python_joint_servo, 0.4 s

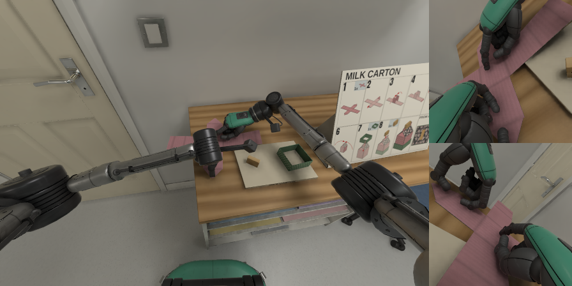R joints 56 23 -41 62 95 -76 -75, 568 -69 -7, 0 29 -96, -1 96 29, 0, tips 32 78 95, 29 110 121, 5 40 64, -10 38 59, -22 37 55. L joints 61 26 -75 114 28 -97 82, 432 -2 0, -11 0 -99, -99 -9 11, 14, tips 17 -26 106, 17 -68 108, 6 -44 74, -10 -40 66, -21 -39 60. Torso joints 240. Base. Head -2 41. Camera 139 -3 450, 67 -2 -74, -3 -100 0
right.servo_j([0.979, 0.409, -0.723, 1.081, 1.660, -1.325, -1.316])
right.gripper.move(0.000)
right.move_thumb(0.032, 0.078, 0.095)
right.move_index(0.029, 0.110, 0.121)
right.move_middle(0.005, 0.040, 0.064)
right.move_ring(-0.010, 0.038, 0.059)
right.move_little(-0.022, 0.037, 0.055)
left.servo_j([1.066, 0.450, -1.311, 1.992, 0.488, -1.698, 1.423])
left.gripper.move(0.014)
left.move_thumb(0.017, -0.026, 0.106)
left.move_index(0.017, -0.068, 0.108)
left.move_middle(0.006, -0.044, 0.074)
left.move_ring(-0.010, -0.040, 0.066)
left.move_little(-0.021, -0.039, 0.060)
torso.move(0.240)
base.move(0.000, 0.000, 0.000)
head.move(-0.030, 0.709)

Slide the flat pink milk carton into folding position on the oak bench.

right.servo_j([0.975, 0.403, -0.724, 1.066, 1.658, -1.321, -1.329])
left.servo_j([1.064, 0.450, -1.311, 1.983, 0.493, -1.694, 1.419])
left.gripper.move(0.016)
left.move_thumb(0.017, -0.026, 0.105)
left.move_index(0.016, -0.072, 0.110)
left.move_little(-0.020, -0.039, 0.060)
head.move(-0.033, 0.709)
